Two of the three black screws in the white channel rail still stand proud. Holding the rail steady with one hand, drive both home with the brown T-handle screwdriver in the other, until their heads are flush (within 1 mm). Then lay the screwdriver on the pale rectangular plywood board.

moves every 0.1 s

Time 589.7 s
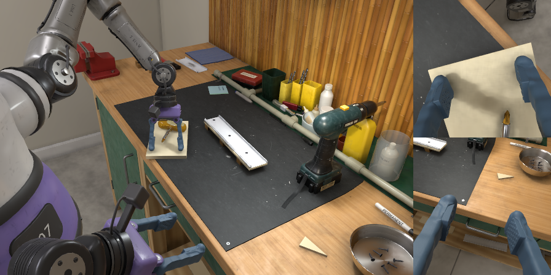C534 R490614350563546562563517424055e425614246 L470660474499594466400500501071e417549508

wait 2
L500501500
L500503500
L500505500
L500506500
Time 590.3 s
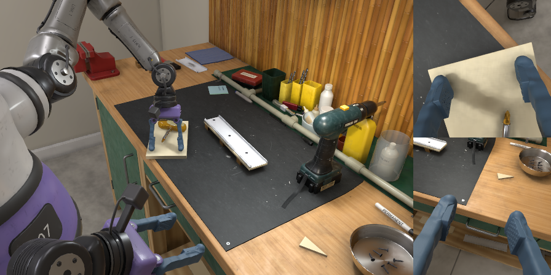C534 R490614350563546562563517424055e425614246 L470660474500594466400500501071e417550509

hold
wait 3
L501506499
L503506496
L506506490
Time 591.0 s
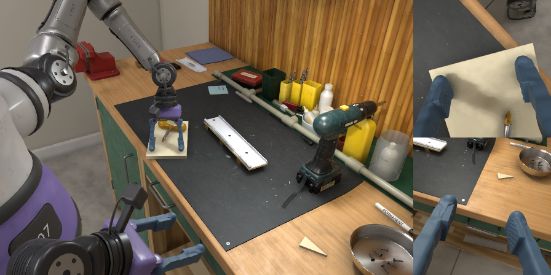C534 R490614350563546562563517424055e425614246 L470660473500594466400500501071e418550509

L510506483
L512506478
L513506476499500500497
L513506475499500500496
